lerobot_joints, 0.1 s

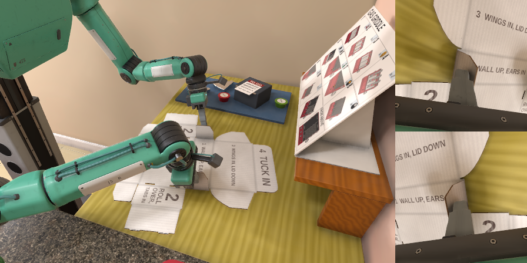R joints 38 27 -46 89 55 -77 31, 629 -118 59, 15 37 -92, 16 -93 -34, 0. L joints 19 15 -22 100 31 -90 39, 591 138 59, 27 -30 -92, 15 -93 35, 0. Torso joints 813. Base. Camera 771 -601 617, -21 76 -61, 96 27 0
{"right_j1.pos": 37.6, "right_j2.pos": 27.0, "right_j3.pos": -46.4, "right_j4.pos": 88.5, "right_j5.pos": 55.0, "right_j6.pos": -77.4, "right_j7.pos": 31.4, "right_grip.pos": 0, "left_j1.pos": 19.0, "left_j2.pos": 15.2, "left_j3.pos": -22.3, "left_j4.pos": 100.4, "left_j5.pos": 30.9, "left_j6.pos": -89.5, "left_j7.pos": 39.2, "left_grip.pos": 0, "t1.pos": 813.1, "forward.pos": 0.0, "left.pos": 0.0, "turn_left.pos": 0.0}

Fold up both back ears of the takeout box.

{"right_j1.pos": 37.2, "right_j2.pos": 24.8, "right_j3.pos": -47.6, "right_j4.pos": 87.7, "right_j5.pos": 53.0, "right_j6.pos": -76.6, "right_j7.pos": 32.8, "right_grip.pos": 0, "left_j1.pos": 19.5, "left_j2.pos": 13.2, "left_j3.pos": -24.0, "left_j4.pos": 98.2, "left_j5.pos": 29.1, "left_j6.pos": -88.0, "left_j7.pos": 39.9, "left_grip.pos": 0, "t1.pos": 813.0, "forward.pos": 0.0, "left.pos": -0.2, "turn_left.pos": 0.0}
